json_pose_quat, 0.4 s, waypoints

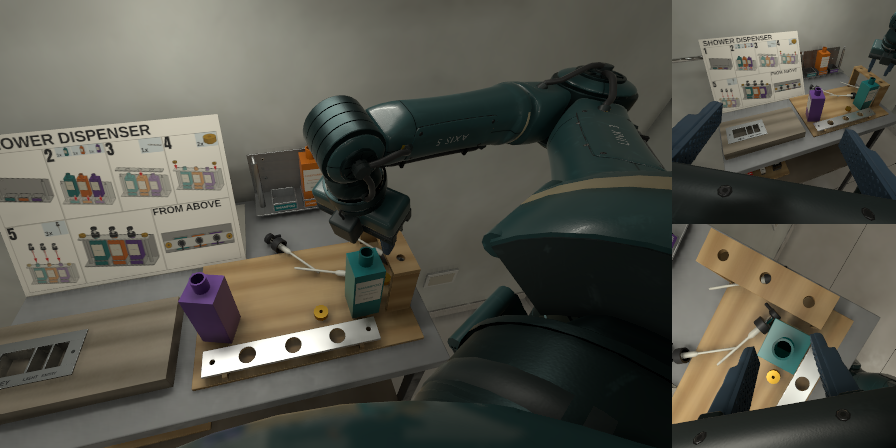R 307 -301 196, 10 -36 -93, -97 -24 -1, 49. L 262 330 405, 62 -72 -32, -79 -59 -18, 110. Base. Head -40 44. Camera 92 -53 534, 55 -46 -69, -64 -77 0
{"right": {"position": [0.307, -0.301, 0.196], "rotation": [0.114, 0.773, -0.605, 0.152], "gripper": 0.049}, "left": {"position": [0.262, 0.330, 0.405], "rotation": [0.193, 0.702, -0.408, 0.550], "gripper": 0.110}, "base": [0.000, 0.000, 0.000], "head": [-0.699, 0.766]}

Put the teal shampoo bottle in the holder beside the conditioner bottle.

{"right": {"position": [0.310, -0.302, 0.150], "rotation": [0.114, 0.775, -0.604, 0.148], "gripper": 0.038}}
